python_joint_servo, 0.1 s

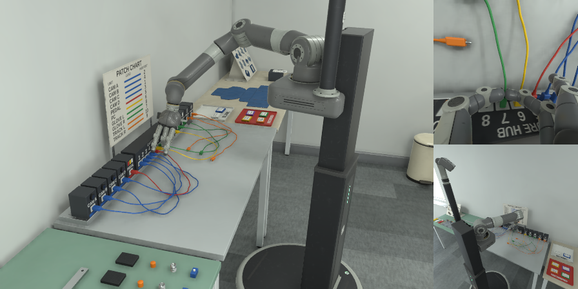R joints 28 83 50 84 -78 45 -78, 669 114 51, 6 24 -97, -31 93 21, 0, tips 0 -15 159, 30 95 176, 0 8 160, -30 95 176. Torso joints 950. Base. Camera -403 1521 820, 45 -80 -40, -87 -50 1
arm.servo_j([0.497, 1.447, 0.867, 1.469, -1.359, 0.791, -1.368])
arm.gripper.move(0.000)
arm.move_thumb(0.000, -0.015, 0.159)
arm.move_index(0.030, 0.095, 0.176)
arm.move_middle(0.000, 0.008, 0.160)
arm.move_ring(-0.030, 0.095, 0.176)
torso.move(0.950)
base.move(0.000, 0.000, 0.000)

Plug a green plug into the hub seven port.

arm.servo_j([0.497, 1.444, 0.868, 1.469, -1.360, 0.785, -1.369])
arm.move_thumb(0.000, -0.009, 0.155)
arm.move_index(0.030, 0.097, 0.175)
arm.move_middle(0.000, 0.001, 0.156)
arm.move_ring(-0.030, 0.097, 0.176)
